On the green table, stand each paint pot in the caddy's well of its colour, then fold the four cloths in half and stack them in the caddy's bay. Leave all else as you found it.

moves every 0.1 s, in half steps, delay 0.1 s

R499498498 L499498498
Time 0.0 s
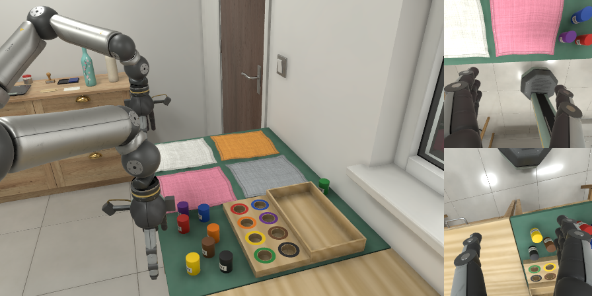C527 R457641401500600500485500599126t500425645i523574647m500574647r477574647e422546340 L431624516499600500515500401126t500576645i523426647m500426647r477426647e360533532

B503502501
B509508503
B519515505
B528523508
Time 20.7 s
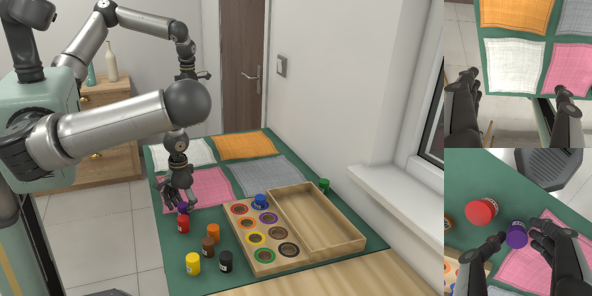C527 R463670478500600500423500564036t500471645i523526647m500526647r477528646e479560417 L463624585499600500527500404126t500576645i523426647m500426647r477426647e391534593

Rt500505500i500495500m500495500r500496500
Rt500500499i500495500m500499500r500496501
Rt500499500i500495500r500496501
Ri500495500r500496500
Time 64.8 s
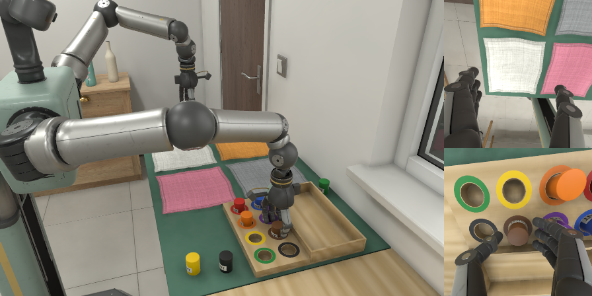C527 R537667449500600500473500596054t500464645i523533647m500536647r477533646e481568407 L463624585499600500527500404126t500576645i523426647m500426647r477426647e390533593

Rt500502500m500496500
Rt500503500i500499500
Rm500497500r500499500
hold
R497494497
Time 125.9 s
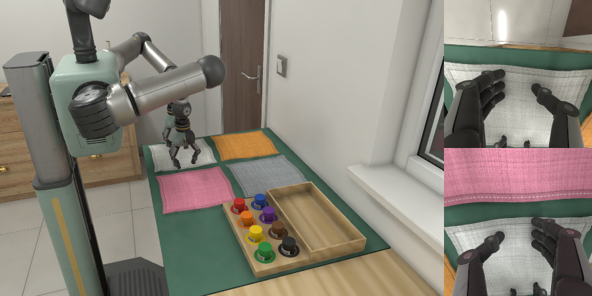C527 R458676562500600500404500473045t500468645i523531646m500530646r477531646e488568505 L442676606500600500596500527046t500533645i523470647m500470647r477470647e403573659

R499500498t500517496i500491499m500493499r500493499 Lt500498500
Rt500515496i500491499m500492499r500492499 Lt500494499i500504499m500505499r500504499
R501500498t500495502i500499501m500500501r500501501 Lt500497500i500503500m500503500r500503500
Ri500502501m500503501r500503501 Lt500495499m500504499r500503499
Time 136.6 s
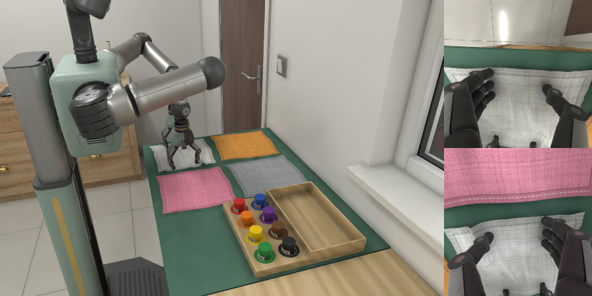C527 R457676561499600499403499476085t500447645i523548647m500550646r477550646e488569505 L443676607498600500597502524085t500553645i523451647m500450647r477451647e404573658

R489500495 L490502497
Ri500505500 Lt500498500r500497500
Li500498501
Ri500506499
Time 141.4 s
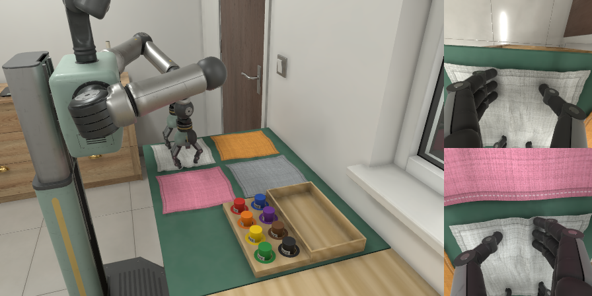C527 R459676562499600500404499473051t500464644i523534646m500533646r477533646e489569505 L444676607498600500597502526073t500546645i523456646m500456647r477456647e405573658

Rt500493500i500508500m500509500r500509500 L499504498t500481498i500509500m500510500r500510500
Rt500492501i500508500
Rt500492501 Lt500489498i500506499m500509499r500509499
Rt500492501i500505500 Lt500495499i500506499m500509499r500509499
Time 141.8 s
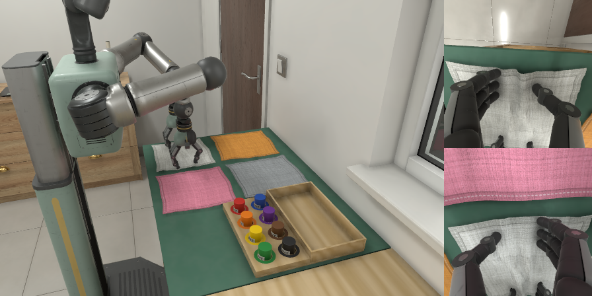C527 R459676562498600500404498473063t500461644i523541646m500541646r477541646e489569505 L443676607498600500597502526054t500532644i523463646m500460647r477459647e405573658

Rt500491501i500502500 Lt500499501i500505500
Rt500491501i500499500 Lt500501501m500506500r500507500
Rt500490501
Rt500497500i500496500m500498500r500498500 Lt500503501i500501500
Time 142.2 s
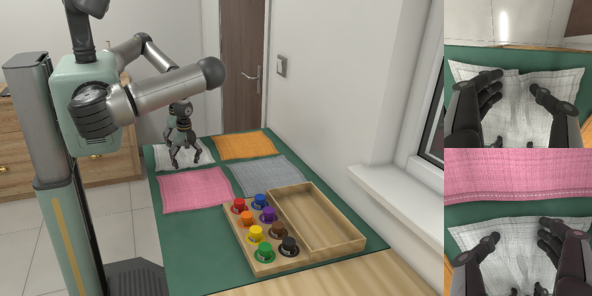C527 R459676562498600500404498473065t500459645i523543646m500542646r477542646e489569505 L443677607498600500597502526047t500529644i523466646m500465646r477465646e405573658

Rt500498500 Lt500507501i500498500m500499500r500499500
Lt500511501i500495500m500496500r500496500
Lt500512501i500494500m500495500r500495500
Lt500513501i500494501m500495501r500495501
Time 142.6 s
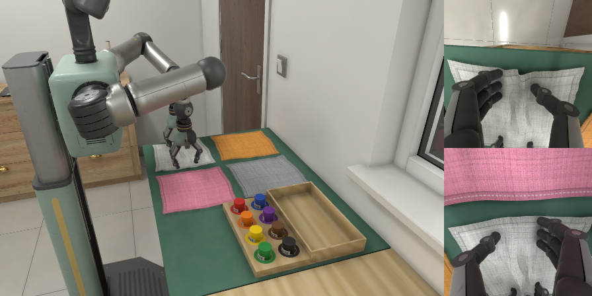C527 R459676562499600500404499473063t500460644i523540646m500540646r477540646e489569505 L444676607498600500597502526053t500533644i523464646m500463646r477463646e405573658

Rt500496501 Lt500512501i500494501m500495501r500495501
Lt500512501i500494501m500495501r500495501
Rt500495501
Rt500500501 Lt500504500i500497500m500498500r500497500
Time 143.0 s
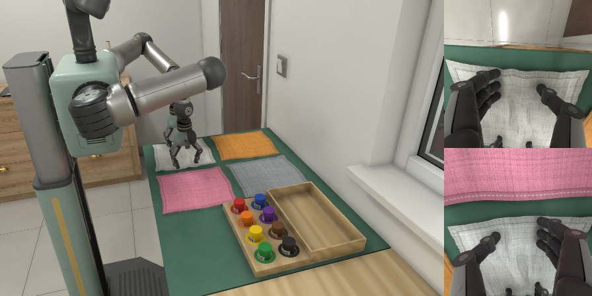C527 R459676562499600500404499473063t500460645i523540646m500540646r477540646e489569505 L444676607498600500597502526064t500543645i523461647m500462647r477462646e405573658

Rt500504500i500497500m500497500r500497500 Lt500497500i500501500m500501500r500501500
Rt500508499i500496500m500495500r500495500 Lt500489499i500505500m500505500r500505500
Rt500510499i500495500m500495500r500495500 Lt500482498i500508499m500508499r500508499
Rt500514498i500493500m500493500r500493500 Lt500481497i500509499m500509499r500509499
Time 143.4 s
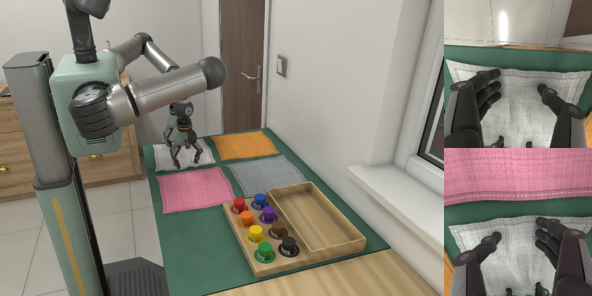C527 R460676562499600500404499473056t500463644i523538646m500537646r477537646e489569505 L444676607498600500597502526059t500540645i523463647m500463646r477464646e405573658

Ri500493500 Lt500483497i500510499m500510499r500509499
Rt500509499 Lt500490499r500507500
Rt500504500i500494500m500496500r500497500 Lt500496500i500507500m500507500r500506500
Rr500497500 Lt500500501
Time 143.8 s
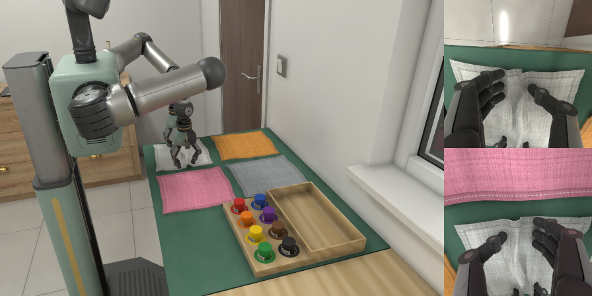C527 R459677562498600500404498473042t500473643i523534646m500532646r477532646e489569505 L443677607498600500596502526039t500525643i523469646m500469646r477470646e405573658

Rt500500501 Lt500502501
Rt500499501 Lt500503501r500504500
Lm500504500
Rt500500501i500497500m500499500r500499500
Ri500497500m500498500 Lt500502501
R501504498501500498500t500504500i500495500m500496500r500497500 Lt500498500i500505500m500506500r500505500
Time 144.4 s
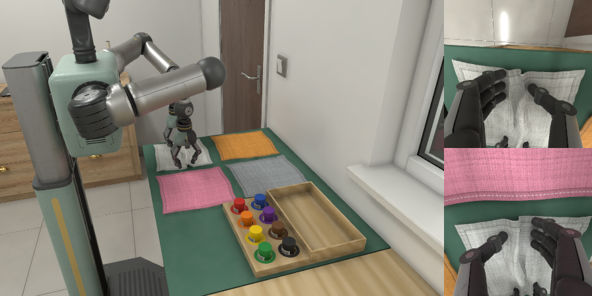C527 R459676562498600500404498473039t500473644i523531647m500530646r477529646e489569505 L443677607497600500596503526038t500526643i523472646m500471646r477472646e405573658

R501504498501500496500t500509498i500492499m500494499r500494499 L504504501501500496500t500496499i500506499m500507499r500506499
R501504498501500496500t500514496i500489498m500492498r500492498 Lt500491498i500509499m500510499r500509499
Rt500514496i500488498m500492498r500492498 Lt500489497i500510498m500512498r500510498
Ri500488498m500493499r500493499 Lt500490497r500508499
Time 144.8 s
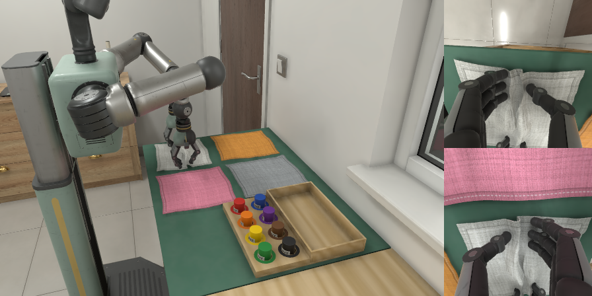C527 R459676562500600500404500473023t500482642i523528646m500523645r477523645e488569505 L443677607498600500597502526031t500521642i523476646m500473646r477477645e405573658

R502504499t500504499i500491499r500496500 L504504499i500507499m500510499r500506500
R502504499502500499500t500499502i500493500m500498501 Lt500498501
Rt500501501i500493500m500498501r500498501 Lt500497500i500505500m500507500r500504500
Rt500501501i500493500 Lr500504500
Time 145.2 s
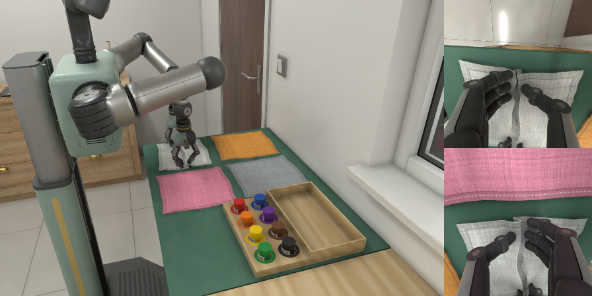C527 R459677562500600500404500473014t500487641i523523645m500518645r477518645e488569505 L443677607498600500597502526015t500514641i523483645m500481645r477483645e405574658

Rt500500501 Lt500499501
Rt500498501 Lt500502502i500501501m500504500r500501501
Rt500497501i500495500 Lt500504502m500503500
Rt500497501m500501500r500501500 Lt500504502i500500501
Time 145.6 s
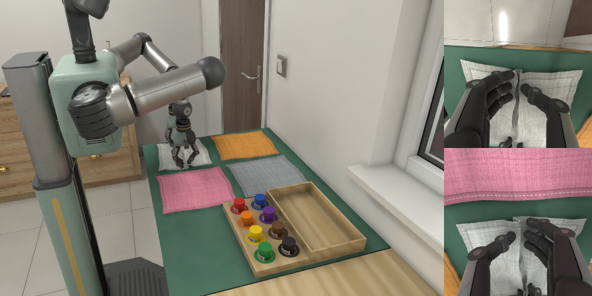C527 R459677562500600500404500473013t500487642i523523646m500517646r477517646e488569505 L443677607498600500597502526014t500514642i523485645m500482646r477485645e405574658

Rt500496502m500501501r500501501 Lm500502501r500500501
Lt500503502
Ri500496500 Lt500502501
Rr500501500 L502504499501498498500
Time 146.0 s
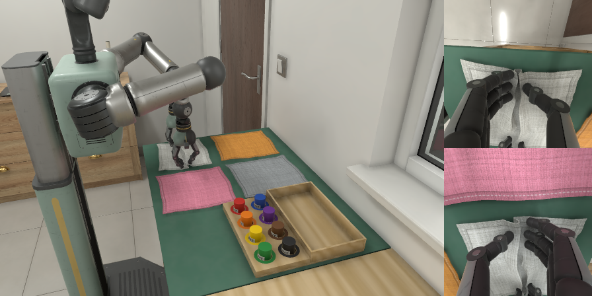C527 R459676562500600500404500473016t500484644i523523646m500518646r477518646e488569505 L443676607498600500597502526017t500517644i523485646m500483646r477485646e405573658

Ri500495500 Lm500502500
Rt500504498i500493499m500498499r500498499 Lt500496498i500503499m500505499r500503499
Rt500510496i500490498m500495498r500495498 Lt500490496i500506498m500508498r500506498
Rt500513495i500488498m500493498r500493498 Lt500487495i500507498m500509498r500508498
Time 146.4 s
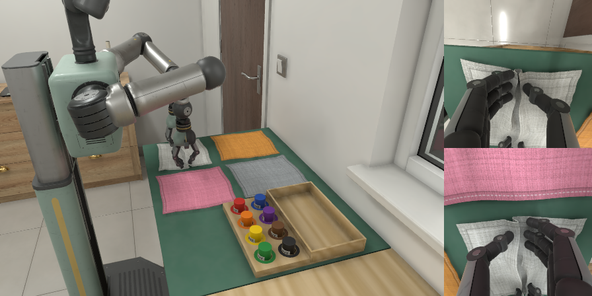C527 R459676562500600500404500473014t500485643i523523646m500517646r477517646e488569505 L443676607498600500596501526015t500516643i523486646m500483646r477485646e405573658

hold
Ri500488497r500496499 Li500505499m500508498r500505499
Rt500505499i500489498m500497500r500496500 Lt500495498m500509498
Rm500497499 Li500504499r500503499
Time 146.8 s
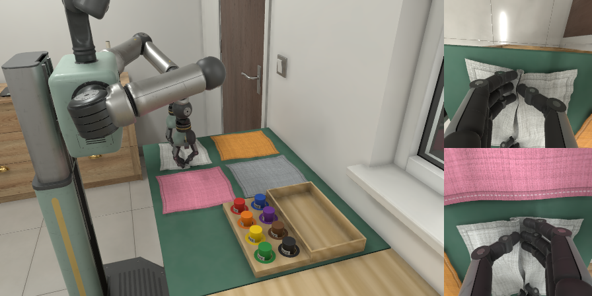C527 R459677562500600500404500473000t500495640i523516645m500511644r477511644e488569505 L443677607498600500596501527004t500507640i523490645m500485646r477492644e405574658

Rt500503499i500492499 Lt500495499i500504499m500509498
Rt500504499i500493499m500496499r500497499 Li500504499
R503502497i500493499m500495499r500497499 Li500504499m500510498r500503499
Lt500494498i500504499
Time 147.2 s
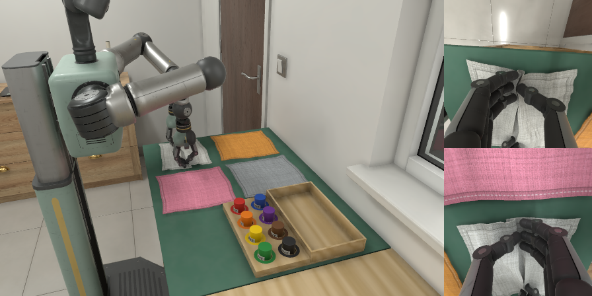C527 R459677562500600500404500473000t500497640i523512645m500511645r477508644e488569505 L443677607498600500596501527003t500507641i523492645m500486646r477493644e405574658

Rt500504499i500494499m500494499r500498500 Li500504499
Rt500505498r500498500 Li500504499m500511497r500503500
Ri500494499r500498500 Lt500493497i500504499
Rt500505498m500493498r500498500 Li500505499
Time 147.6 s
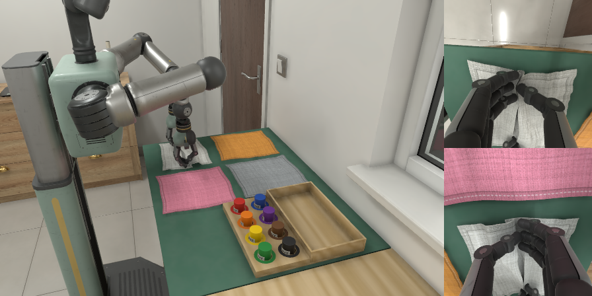C527 R459677562500600501404500473000t500498640i523506644m500511645r477505644e488569505 L443676607498600500596501527003t500507641i523493645m500486646r477494644e405573658

Rt500505498r500498500 Lr500503499
Ri500498500m500492498 Lm500512497r500504499
R501500498t500506498r500498500 L502502501
R501498498 L502498501e495492503
R501494498t500506497i500499499m500491497 L502496501t500492496i500505498
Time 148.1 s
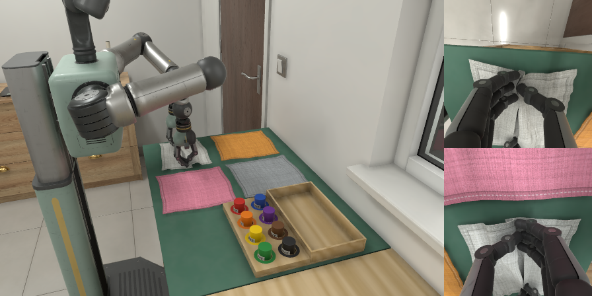C527 R459676562500600501404500473000t500499641i523503644m500511646r477503644e488569505 L443676607499600500596501527003t500507642i523494645m500487647r477495645e405573658

R501490496t500507497i500498500m500490497r500498500 L502492499499500496500
R499488496498500499500 L499490496m500511496r500503499
R497486497i500499500 L497488497
R496486499i500499499m500489496 L499486498t500492497
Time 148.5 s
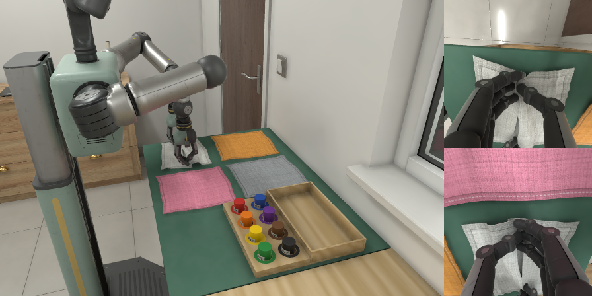C527 R459675562500600500404500473000t500499641i523502644m500511647r477502644e488567505 L444675607500600500596500527001t500506641i523497644m500488647r477496644e403572659

R499484498t500507496i500499499r500499499 L499484498m500511496
R501482498 L499482498
R499482498i500499500 L499480498t500492496m500512496r500503499
R499482498 L499480498i500502500
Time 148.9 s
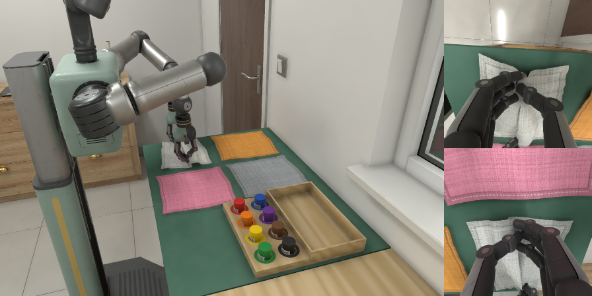C527 R459671562500600500404500473000t500500641i523501643m500511647r477500643e488565504 L444672607501600500596500527001t500506642i523498644m500487648r477497644e402571659

R499482498 L499482498t500492496
R499486498t500505498i500501501m500490497r500501501e496486499 L499486498t500491496m500513495
R499492498t500499500i500504502m500494498r500504502 L499490498r500503499
R499496498t500494502i500506503m500496499r500506503
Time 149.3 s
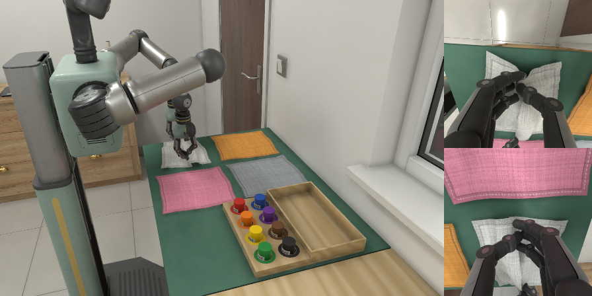C527 R459668562501600500404501473000t500499641i523501643m500511647r477501643e488563504 L444668607501600500596500527000t500506642i523499644m500488648r477497644e401570659

Rt500495502m500496499
Li500501500
Lr500503499
Rt500504498i500498499m500495498r500498499 Lt500491496
Rt500510495i500495498m500492497r500495498
Rt500511495m500491497 Li500501499m500514495
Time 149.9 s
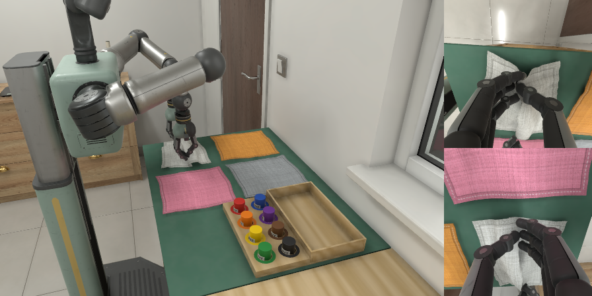C527 R459668562500600500404500473000t500495643i523506646m500509647r477506646e488562504 L444668607501600500596500527000t500505642i523500644m500488648r477498644e400570659

R498500499t500503499i500499500m500495498r500499500
R498500501t500499501i500503501m500497499r500503501 Lt500491496
R498502501t500488502i500512502m500505499r500512502 Li500501500
R498502501t500477503i500518502m500513500r500519502 Lr500502499
